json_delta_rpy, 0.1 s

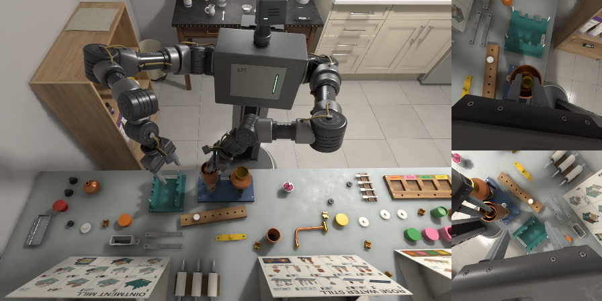R 542 -276 343, 10 25 -96, 92 -38 0, 73. L 442 -157 230, 7 -50 -86, -99 -13 0, 21. Base. Camera 911 -42 1090, -54 -6 -84, -12 99 1

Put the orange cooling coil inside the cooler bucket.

{"left": {"position": {"x": 0.1, "y": -0.3, "z": 0.1}, "rotation": {"roll": 0.0, "pitch": -0.1, "yaw": -0.5}, "grip": 0.32}}
